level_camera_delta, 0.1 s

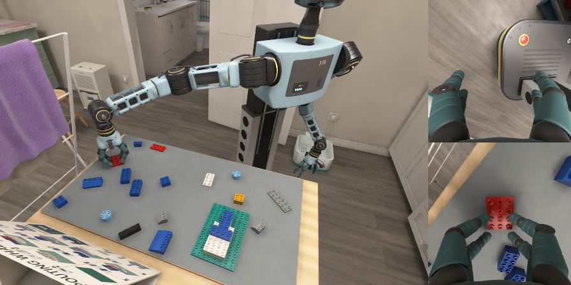R -379 642 684, 0 100 0, 88 0 47, 29, tips 18 -23 131, 19 23 131, -19 22 131, -19 -23 131. L 593 1030 1016, -16 98 -7, -89 -17 -42, 112, tips 19 66 131, 19 -66 131, -19 -66 131, -19 66 131. Base. Camera 1499, 2 62 78, 100 -3 0

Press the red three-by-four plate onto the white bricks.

R501504500500500500499i500500500m500500500r500500500 L500500500i500500500m500500500r500500500 B500500500
